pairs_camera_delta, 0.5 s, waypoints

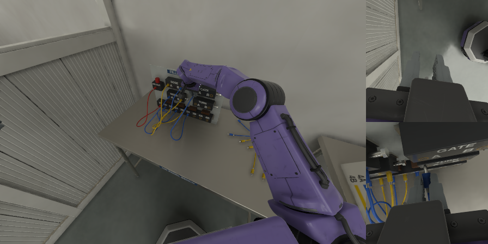R 66 -169 732, 23 25 94, 90 31 -30, 13. L -649 10 421, 15 50 85, 83 40 -39, 25. Base. Head -11 46. Camera 692, 0 -70 -72

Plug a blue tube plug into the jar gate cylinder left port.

R: position x=+1 y=+1 z=+5 rotation rx=+0.4 ry=+0.2 rz=+0.1 grip=-13 | L: position x=+0 y=+1 z=-1 rotation rx=+0.1 ry=-0.1 rz=+0.1 | base forward=+0 left=+0 turn_left=+0.0 | head pan=+0.1 tilt=+0.0
